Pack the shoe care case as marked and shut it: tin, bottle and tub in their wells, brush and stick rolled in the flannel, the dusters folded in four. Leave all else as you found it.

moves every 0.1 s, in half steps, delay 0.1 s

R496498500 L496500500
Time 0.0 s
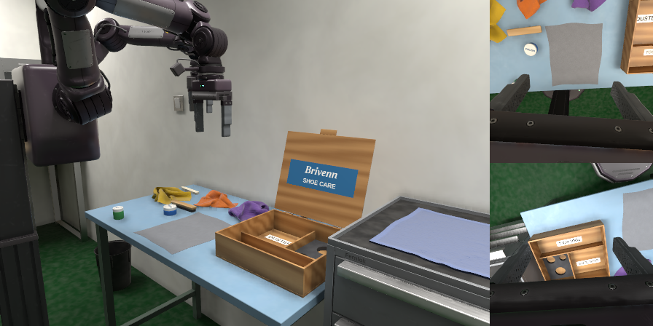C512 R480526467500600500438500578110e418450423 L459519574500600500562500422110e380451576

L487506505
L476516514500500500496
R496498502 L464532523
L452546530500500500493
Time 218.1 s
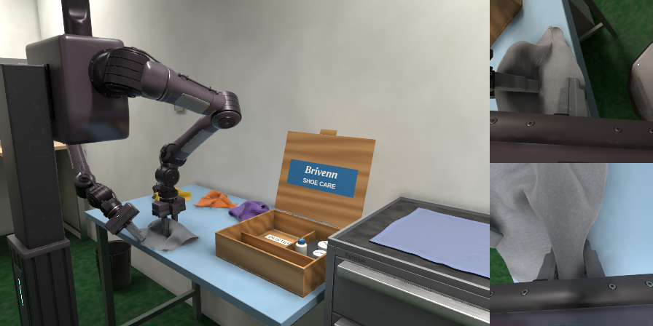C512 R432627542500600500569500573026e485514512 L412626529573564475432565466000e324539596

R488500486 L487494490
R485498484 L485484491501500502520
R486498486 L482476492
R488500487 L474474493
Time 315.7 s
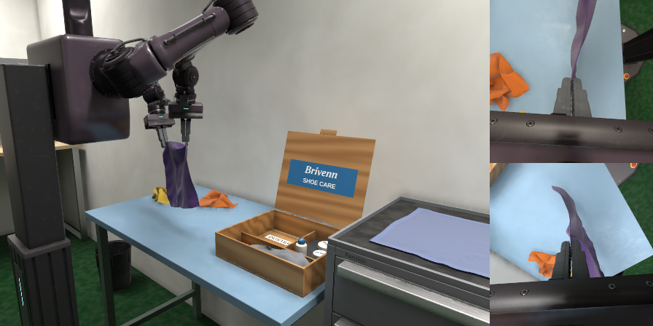C512 R448543544493599513402495479002e494451477 L422554591523593471417503444002e334496619

R471514482493496505500 L517492504518528491500e522472506
R472514483493496505500 L520494503518528491500e524474505
R470514484493496505500 L522496500518528491500e524474505
R467514483496496506500 L523496497517528489500e519474505
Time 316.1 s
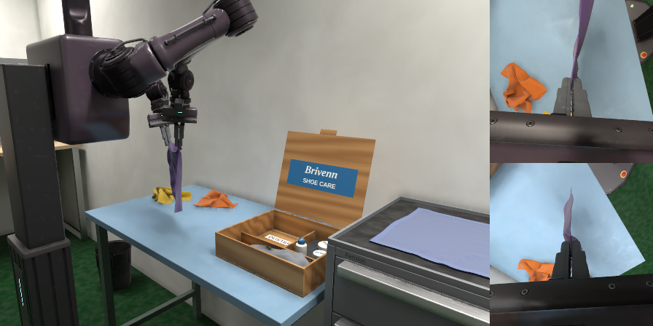C512 R443546541489599508403491477002e494452480 L425553592523595478408513462002e338491620

R465514484496496506500 L524494497517528489500e519476503
R464514485493496505500 L523496493516528491500e521474504
R462514485493496505500 L520496492516528491500e523470499
R462514485493496505500 L520496492518528491500
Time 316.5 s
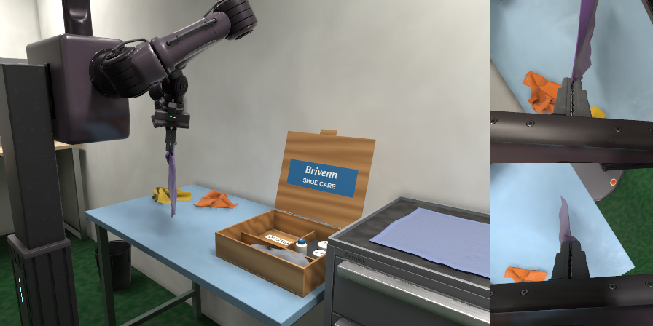C512 R434549538485599502404486474002e494454487 L431552591526595485404524488002e343483620

R462514485494496507500 L517498489518528491500
R461512488496496506500 L515498483512530493500
R461512488495498504500 L512500482507532497500
R458514487493500503500 L511504478504534500500
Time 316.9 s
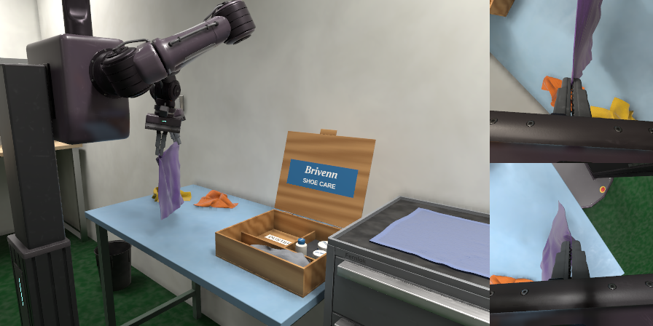C512 R426553535481598498406481472002e492456494 L435552589529595489405530513002e347482620

R457512489494500502500 L510508477504534500500
R454512493495500504500 L508510473504534500500
R452512494495500504500e478506541 L509512468504532500500
R450512494495500504500e474506543 L507514465504532500500
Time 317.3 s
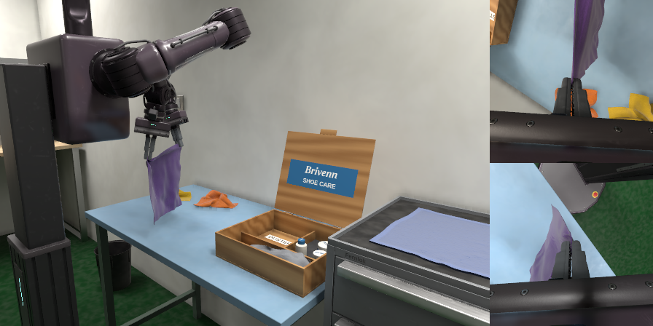C512 R416556534479597493406478474002e488458504 L437554584525596485412528538002e353483620

R449512492494500502500e478514546 L507514463504534500500
R452510494495498504500e478520541 L505514465504532498500
R458510498495498504500e479514534 L504514468502528499500
R469508498e484508524 L502510473503520501500
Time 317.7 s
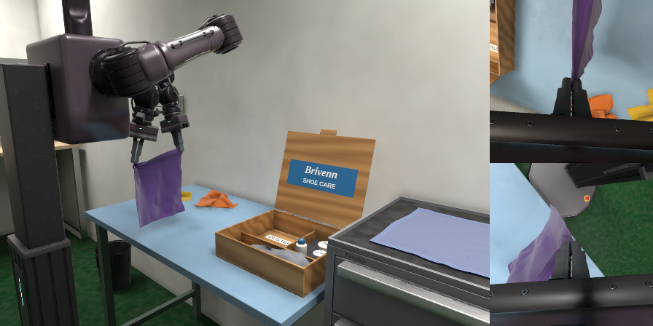C512 R406559533477597489407475474002e483461513 L439558577521596482424527559002e359483620

R479504496498500501500e490510517 L503506480503514501500
R487500494e497508508 L501502487502508499500
Re500502500
hold
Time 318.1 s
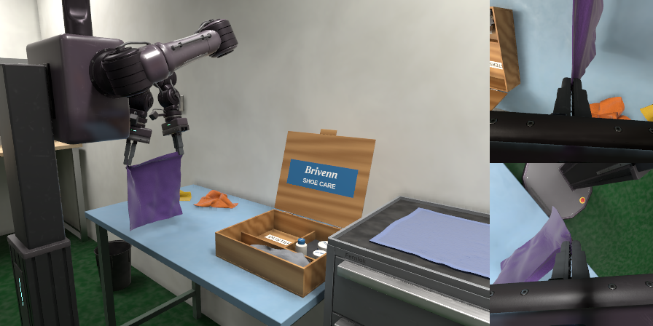C512 R402560533477596488407474474002e481462516 L439559573519597482430526567002e362483619

hold
R499500498
L502500499
hold
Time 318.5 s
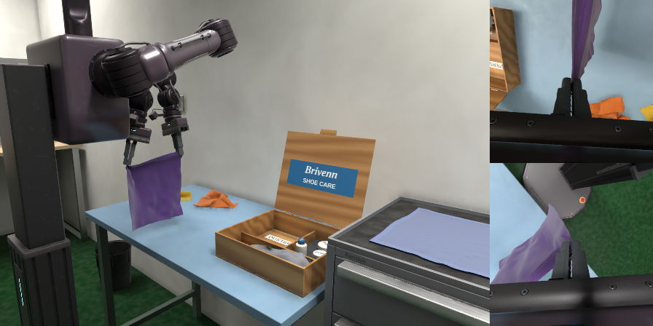C512 R402560533477596488407474474002e481462516 L439559573519597482430526566002e362483619

hold
L498498496
hold
hold
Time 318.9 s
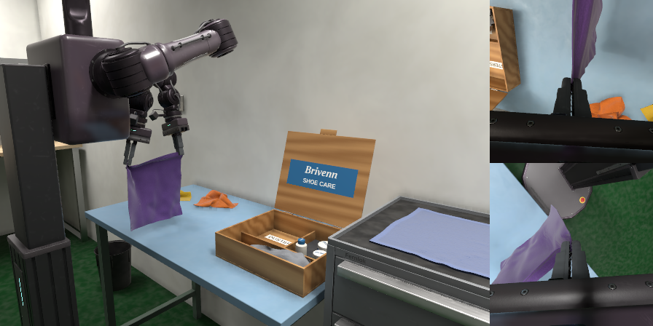C512 R402560533477596488407474474002e481462516 L439559573519597482430526566002e362483619

hold
hold
hold
hold
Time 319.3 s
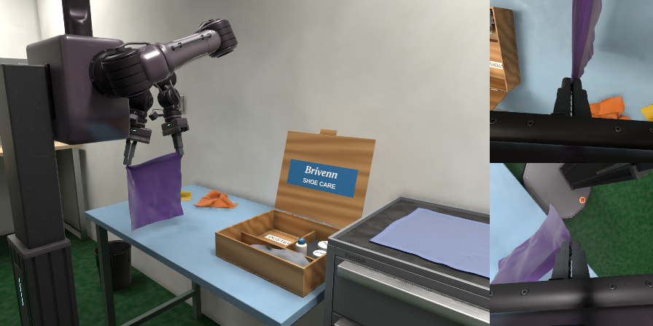C512 R402560533477596488407474474002e481462516 L439559573519597482430526566002e362483619

hold
hold
hold
hold
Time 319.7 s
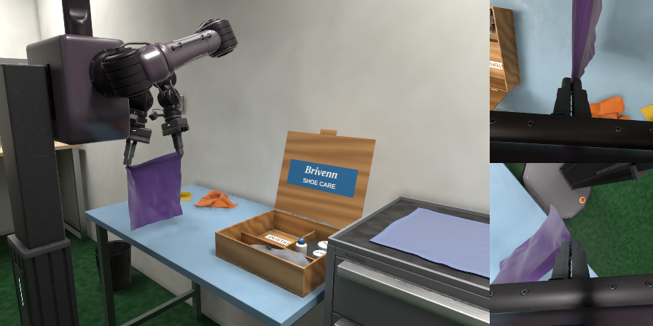C512 R402560533477596488407474474002e481462516 L439559573519597482430526566002e362483619

hold
hold
hold
hold
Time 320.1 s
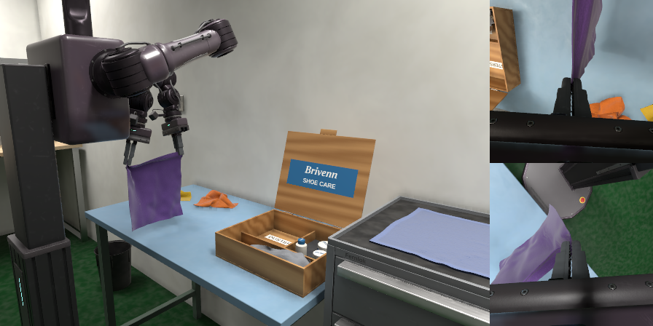C512 R402560533477596488407474474002e481462516 L439559573519597482430526566002e362483619

hold
hold
R498502496501500502500 L501500497
R498510496502502504500 L501510497503500501500
R500520494503502507500 L503522497506500504500e524494495
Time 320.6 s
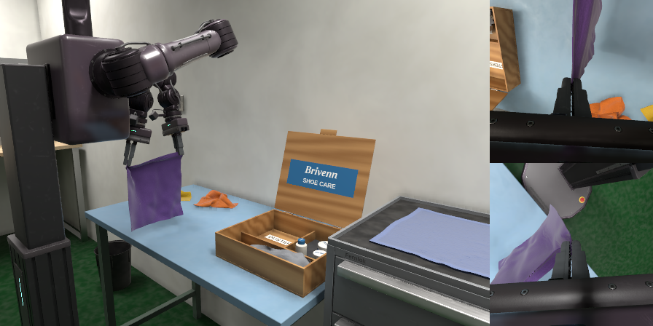C512 R402560533476596488407474474002e481462516 L439560573519597482430526566002e362483619

R503532490506502510500 L508532493510500509500e547486488
R510540487512504513500 L514538488513500512500e565482480
R519538477511504511500 L521538478511500511500e568492477
R528532467507504508500 L529532471507500508500
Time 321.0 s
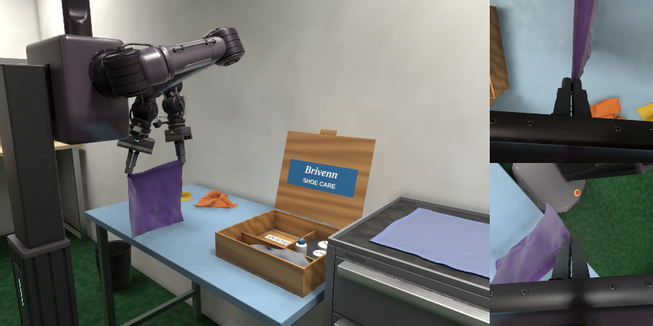C512 R404569531468595495409468475002e489470510 L442569571511599490428515568002e375481615

R530526462505502507500 L533524465507500506500
R532520461504502505500 L534520462506500504500
R534522462504502505500e533508437 L534520462505500502500
R534524462e529510439 L533522465503500503500
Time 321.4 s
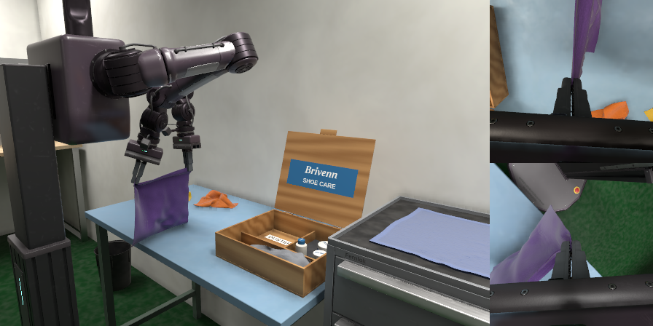C512 R412574523464593500410465476002e497474498 L450574563507600494428509568002e389483608

R534524462502500504500e528526430 L534524467503500503500
R533526465e532542420 L534526467
R533526465501500502500e527556411 L535524464503500501500
R533528463e519558408 L533526465
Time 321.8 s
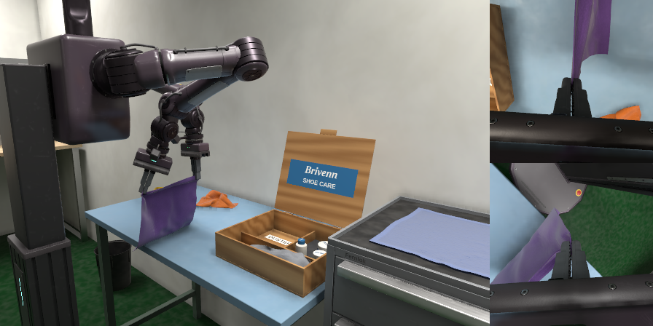C512 R420580515462592501410463475002e503482480 L459580555504600495427506569002e400487600

R531530464499500498500 L531530466499500498500
R531532466496498495500 L532532468495500493500
R530536468493496492500e499544455 L531532470494500490500
R527538470490496491500e497556460 L530534473492500490500e507540486
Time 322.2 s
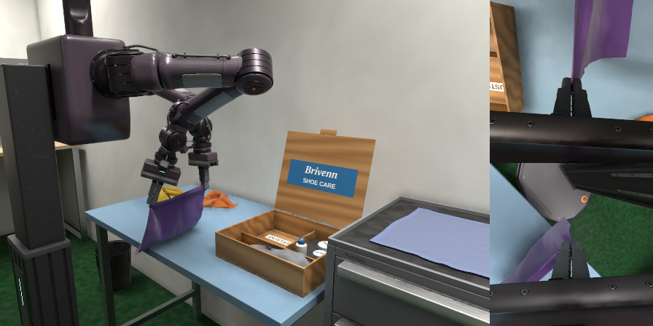C512 R428587507464593499410465475002e504491467 L466587548508599493428511568002e405492594

R525534472490498491500e499532477 L526534474492500490500
R523530476493498492500 L521530478494500491500
R514524481494498496500 L515522483495500493500
R508516488497498497500 L510514487
